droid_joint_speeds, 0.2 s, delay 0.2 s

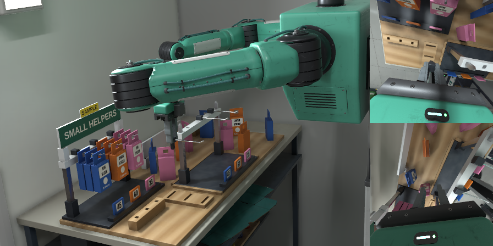R joints 85 24 -89 92 85 -89 127, 603 -57 238, 0 0 -100, -86 -52 0, 30. L joints 87 44 -96 117 84 -84 -105, 501 164 219, 1 0 -100, 1 -100 0, 17. Torso joints 790. Base. Camera -272 1444 724, 47 -83 -29, -88 -47 -8

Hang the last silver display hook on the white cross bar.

[-0.17, -0.17, 0.01, -0.73, -0.12, 0.15, 0.17, 0.72, 0.07, -0.50, 0.12, -0.19, 0.12, -0.13, 0.28, 0.89, 0.000, 0.000, 0.000, 0.00]
